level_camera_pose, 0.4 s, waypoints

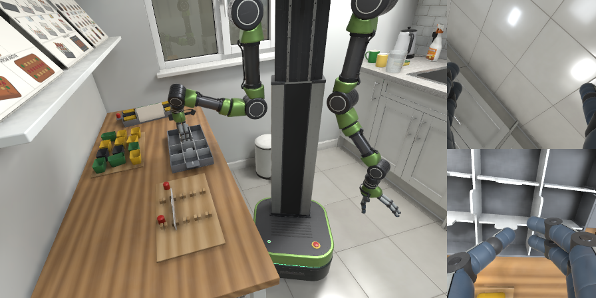R -255 571 1057, 4 100 -9, 44 -10 -89, 13, tips 0 -16 145, 12 14 147, -12 14 147. L 650 943 838, 36 87 -35, -62 50 61, 126, tips 0 75 145, 12 -74 147, -12 -74 147. Base. Camera 1539, -5 53 85, 100 10 0
R436643514504600491544490411013t500500500i500500500m500500500 L663736460536587465438550561126t500500500i500500500m500500500 B500500500

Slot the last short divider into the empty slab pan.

R437641473502600494585495448013i500499500
